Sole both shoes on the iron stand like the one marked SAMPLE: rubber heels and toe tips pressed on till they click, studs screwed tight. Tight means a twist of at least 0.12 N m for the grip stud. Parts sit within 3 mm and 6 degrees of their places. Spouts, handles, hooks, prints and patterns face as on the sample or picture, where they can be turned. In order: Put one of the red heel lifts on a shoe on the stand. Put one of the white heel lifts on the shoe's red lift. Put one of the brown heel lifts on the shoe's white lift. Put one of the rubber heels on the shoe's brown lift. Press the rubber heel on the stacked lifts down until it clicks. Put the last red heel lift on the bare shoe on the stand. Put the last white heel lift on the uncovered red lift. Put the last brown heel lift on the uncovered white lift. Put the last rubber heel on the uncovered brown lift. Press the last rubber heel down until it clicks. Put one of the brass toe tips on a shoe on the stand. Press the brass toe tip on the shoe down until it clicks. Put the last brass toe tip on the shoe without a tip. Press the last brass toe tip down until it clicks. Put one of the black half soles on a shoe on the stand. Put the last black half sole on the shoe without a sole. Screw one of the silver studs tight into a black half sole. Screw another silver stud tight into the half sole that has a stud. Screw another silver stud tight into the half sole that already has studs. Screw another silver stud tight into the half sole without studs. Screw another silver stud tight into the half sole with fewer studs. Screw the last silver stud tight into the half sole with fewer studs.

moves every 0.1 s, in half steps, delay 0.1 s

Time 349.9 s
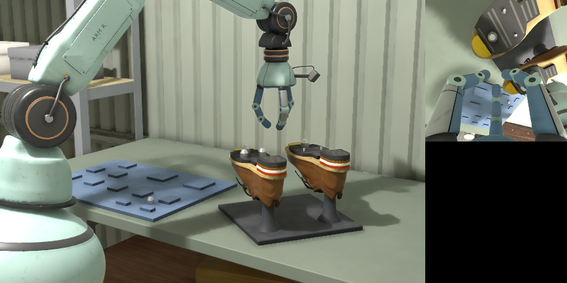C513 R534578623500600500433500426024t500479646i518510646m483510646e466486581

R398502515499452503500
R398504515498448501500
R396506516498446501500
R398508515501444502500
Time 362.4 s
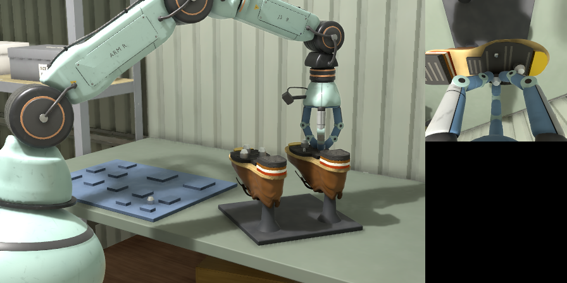C513 R563589612500600500529500596013t500486645i512507646m487508646e485504581

R500500500502608499500
R500500500500610500500
R500502500500610500500
R500500500502610499500
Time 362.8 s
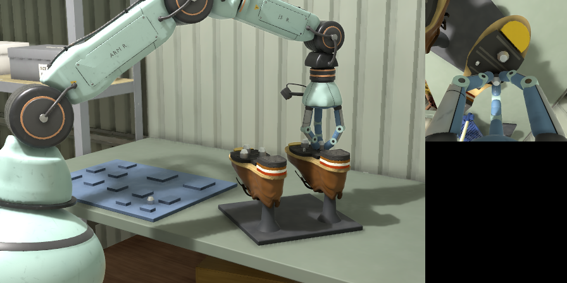C513 R563589612499600500590501543013t500486645i512507646m487508646e485504581

R501500497502608499500
R501500497500608500500
R500500500500610500500
R500500500500610500500
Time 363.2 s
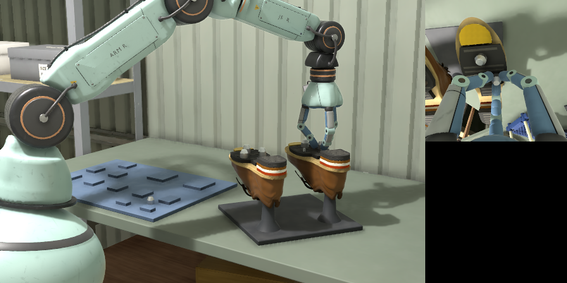C513 R563589612499600500593501463013t500486645i513507646m488508646e485504581

R500500500502610499500
R500500500502608499500
R500500500500610500500
R500500500500608500500
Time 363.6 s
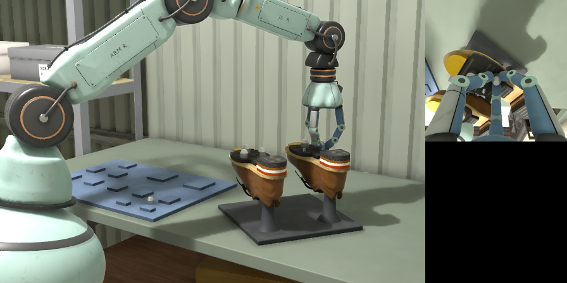C513 R563589612499600501535501406013t500486645i513507646m487508646e485504580

R500500500500608500500
R500500500500610500500
R500500500500606500500
R500500500500592500500
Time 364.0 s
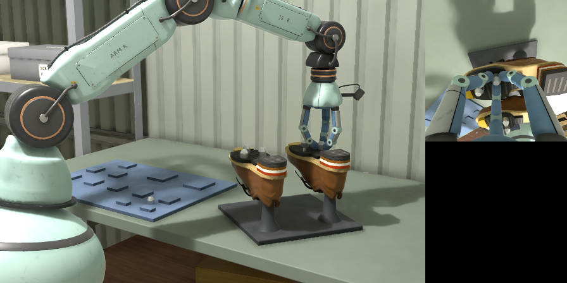C513 R563589612499600500454500411013t500486645i513507646m487508646e486505581

R500500500500572500500
R500500500500542500500
hold
hold
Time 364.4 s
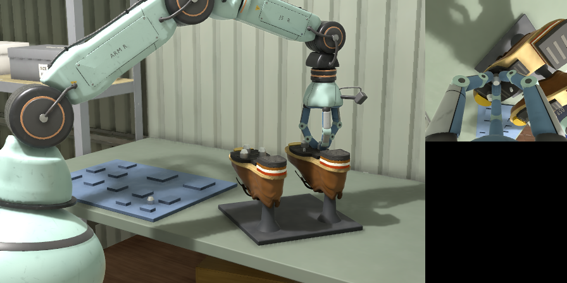C513 R563589612499600501415500447013t500486645i513507646m487508646e486505581

hold
R500500500500496500500t500503499i495497498m505497498
R500500500500488500500t500499500i499500500m501500500
R500498500500470500500t500498500i502501500m498501500
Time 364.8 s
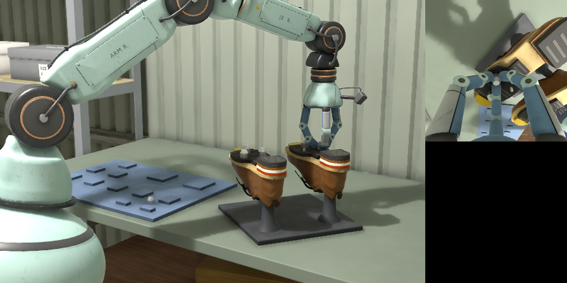C513 R563589612499600501415500447013t500486645i513507646m487508646e486505581

R500498500500450500500t500497500i503501500m498501500
R500498500500424500500
R500498500500402500500t500499500
R500498500500392500500
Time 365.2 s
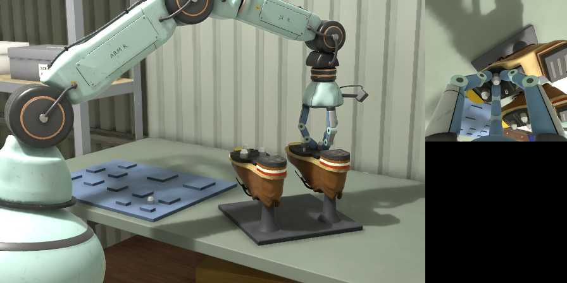C513 R563588612499600501441500419019t500482646i515508646m485509646e486504580

R500498500500392500500i501501500m499501500
R498498501500390500500t500499500m498501500
R498498501500390500500t500498500i501501500
R499500498500392500500t500498501i501501500
